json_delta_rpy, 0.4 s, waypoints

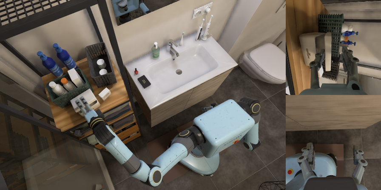R 278 -239 514, 50 0 -87, 1 -100 0, 104. L 454 679 1325, 95 21 -24, 24 4 97, 51. Camera 19 517 2094, 39 -15 -91, -46 -89 -5

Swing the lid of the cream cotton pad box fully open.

{"right": {"position": {"x": -0.4, "y": 0.0, "z": -0.3}}, "left": {"position": {"x": 16.6, "y": 2.8, "z": 33.4}, "rotation": {"roll": 0.0, "pitch": -0.1, "yaw": 0.1}}}
